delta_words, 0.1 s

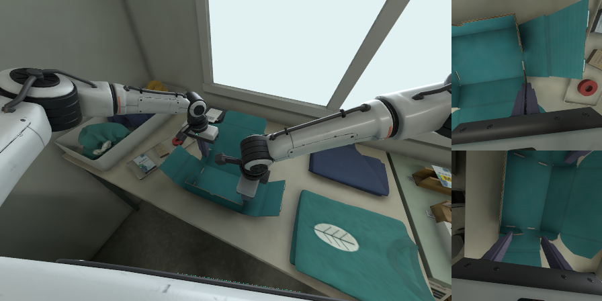R 85 487 262, 9 97 23, 36 -25 90, 79. L -91 512 433, 3 100 8, -92 -1 39, 2. Base. Head 7 49. Camera 580, 0 75 66, 100 0 0

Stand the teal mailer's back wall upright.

R right 1 down 6 near 1 tipaway 0 open 1 L left 8 near 10 tipaway 10 tipright 4 close 2 B500500500 E500499
